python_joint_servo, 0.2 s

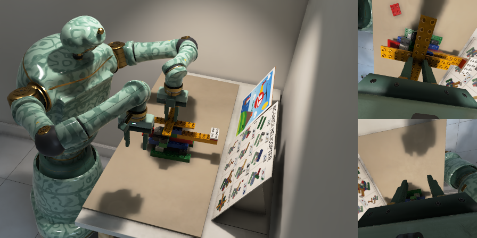R joints 118 28 -76 96 -131 138 84, 527 -119 201, 1 0 -100, -92 -40 -1, 50. L joints 123 31 -87 102 147 -121 47, 511 114 172, 1 -1 -100, 92 40 0, 25. Torso joints 169. Base. Camera 1162 -914 1084, -41 69 -60, 83 56 7
right.servo_j([2.059, 0.497, -1.325, 1.675, -2.289, 2.407, 1.469])
right.gripper.move(0.050)
left.servo_j([2.145, 0.543, -1.516, 1.781, 2.560, -2.105, 0.826])
left.gripper.move(0.025)
torso.move(0.169)
base.move(0.000, 0.000, 0.000)

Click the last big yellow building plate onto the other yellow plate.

right.servo_j([2.059, 0.497, -1.326, 1.673, -2.289, 2.407, 1.468])
left.servo_j([2.137, 0.542, -1.517, 1.780, 2.550, -2.101, 0.823])
left.gripper.move(0.000)
